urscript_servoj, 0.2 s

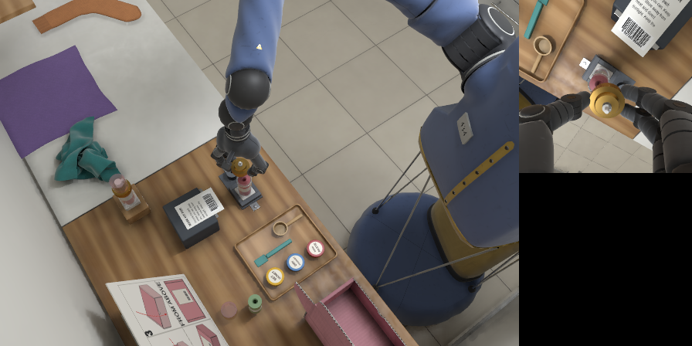R joints 122 35 -119 117 -69 18 -153, 679 -163 151, 0 0 -100, 79 -62 0, 40, tips 0 -31 176, 15 30 177, -15 32 178. Torso joints 579. Base. Camera 753 412 1301, -9 -43 -90, -97 23 -1
servoj([2.1212, 0.6067, -2.0830, 2.0446, -1.2126, 0.3085, -2.6688])
rq_move(188)
set_thumb([0.000, -0.031, 0.176])
set_index([0.015, 0.030, 0.177])
set_middle([-0.015, 0.032, 0.178])
set_torso([0.579])
set_base([0.000, 0.000, 0.0000])

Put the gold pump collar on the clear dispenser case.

servoj([2.1081, 0.5880, -2.0727, 2.0514, -1.2073, 0.2999, -2.6404])
rq_move(213)
set_thumb([0.000, -0.016, 0.172])
set_index([0.015, 0.020, 0.174])
set_middle([-0.015, 0.019, 0.174])
